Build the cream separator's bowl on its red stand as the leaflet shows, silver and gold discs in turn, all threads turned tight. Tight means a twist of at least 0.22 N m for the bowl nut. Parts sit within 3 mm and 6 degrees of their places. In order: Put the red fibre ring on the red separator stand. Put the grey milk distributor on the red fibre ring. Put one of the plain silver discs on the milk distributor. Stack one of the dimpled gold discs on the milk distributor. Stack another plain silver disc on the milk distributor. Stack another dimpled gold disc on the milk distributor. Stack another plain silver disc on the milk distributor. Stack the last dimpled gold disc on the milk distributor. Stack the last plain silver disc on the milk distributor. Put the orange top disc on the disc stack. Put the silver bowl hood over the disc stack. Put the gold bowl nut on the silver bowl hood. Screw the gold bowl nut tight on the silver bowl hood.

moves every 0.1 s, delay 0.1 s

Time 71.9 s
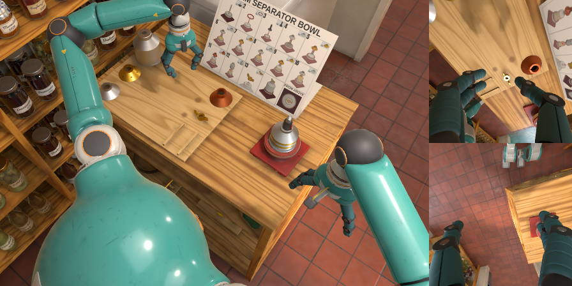C558 R562686326500600500437500578126t500425646i512574647m488574647e578644255 L477709450500600496595501530050t500534646i512467647m488467647e406663433

L449509533501514500500
L449510533501514501500
L450511533501514500500e477504486
L451514532501514500500e480505487
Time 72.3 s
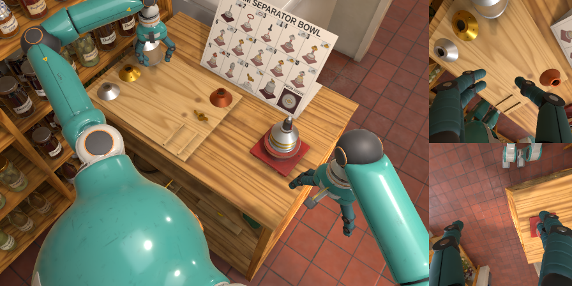C558 R562686326500600500437500578126t500425646i512574647m488574647e578644255 L455713464500600498599500510050t500534646i512467647m488467647e392664426

L453520531502514500500e484504489
L455527529502512500500
L464535523501508500500
L474539517501505501500
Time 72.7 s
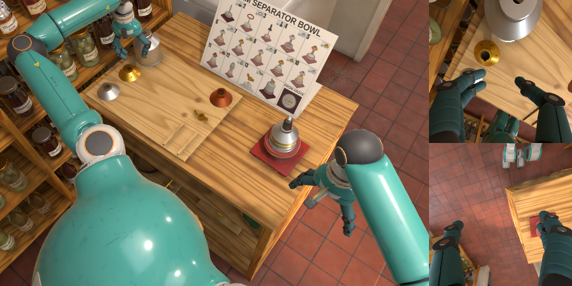C558 R562686326500600500437500578126t500425646i512574647m488574647e578644255 L434721477500600500600500491050t500534646i512467647m488467647e385665421

L485533510
L493523505
L498513502
hold
